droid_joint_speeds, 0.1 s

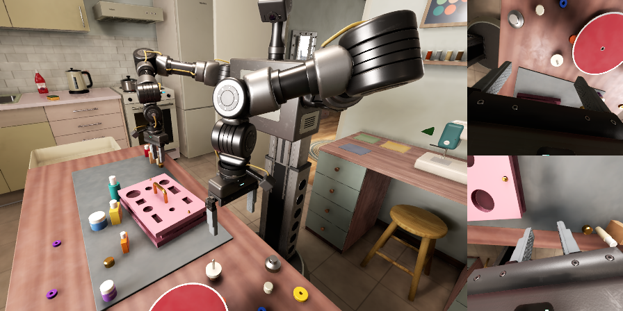R joints 105 45 -124 122 -64 -3 -29, 434 -313 966, 0 0 -100, 22 -98 0, 41. L joints 112 35 -120 110 -68 12 73, 500 270 1042, 0 0 -100, 100 0 0, 110. Torso joints 810. Base. Camera 788 588 1413, -60 -67 -43, -75 66 2

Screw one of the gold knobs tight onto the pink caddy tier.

[-0.10, 0.67, 0.00, 0.07, -0.09, -0.15, -2.21, 0.62, 0.05, -0.01, 0.02, 0.00, -0.03, 0.05, 0.01, 0.00, -0.026, 0.000, 0.000, 0.00]
